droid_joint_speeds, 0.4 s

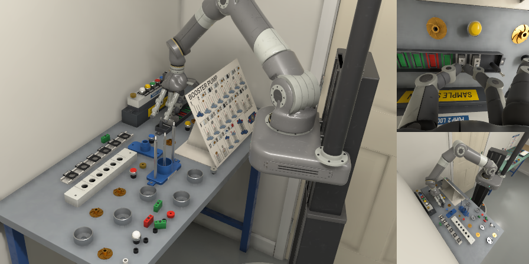R joints 49 56 8 83 -18 52 -127, 514 -421 919, 0 8 -100, 33 94 8, 3, tips 0 -15 176, 30 121 160, 0 11 178, -30 122 160. Torso joints 893. Base. Camera 139 1292 1903, 13 -84 -53, -98 -19 6

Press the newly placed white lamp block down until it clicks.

[0.02, 0.01, 0.01, 0.03, 0.03, -0.09, 0.01, 1.00, 0.000, 0.021, -0.007, 0.000, -0.003, 0.003, 0.000, -0.035, -0.014, 0.000, 0.000, 0.000, 0.000, 0.000, 0.000, 0.000]
